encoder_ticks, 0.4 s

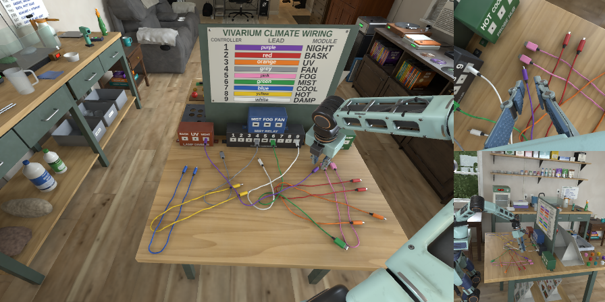R joints 63 55 69 110 -85 59 90, 552 -176 89, 27 -25 -93, -70 -72 0, 24. Torso joints 378. Base. Camera 2 138 668, 72 3 -70, 4 -100 0
2759,2670,2831,3301,1085,2718,3070,24,378,0,0,2048

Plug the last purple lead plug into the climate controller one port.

2753,2674,2822,3304,1076,2713,3078,24,378,0,0,2048
